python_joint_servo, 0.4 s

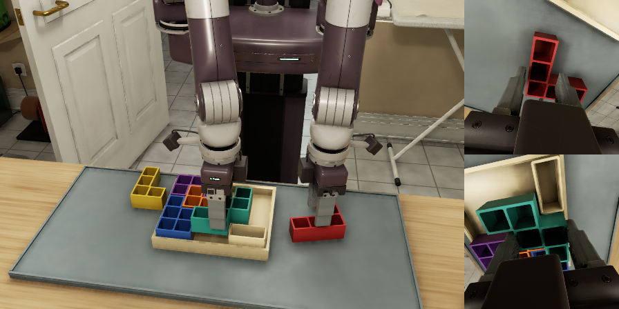R joints -21 49 19 81 0 32 -69, 481 -27 91, -1 0 -100, 100 0 -1, 66. L joints -5 39 31 92 2 18 -72, 441 153 75, 0 -1 -100, -97 -25 0, 44. Torso joints 834. Base. Camera 1099 91 650, -81 -13 -57, -15 99 -1
right.servo_j([-0.367, 0.851, 0.338, 1.405, 0.002, 0.551, -1.204])
right.gripper.move(0.066)
left.servo_j([-0.089, 0.673, 0.537, 1.607, 0.035, 0.319, -1.260])
left.gripper.move(0.044)
torso.move(0.834)
base.move(0.000, 0.000, 0.000)

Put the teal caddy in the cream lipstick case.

right.servo_j([-0.369, 0.914, 0.344, 1.363, 0.002, 0.525, -1.194])
right.gripper.move(0.056)
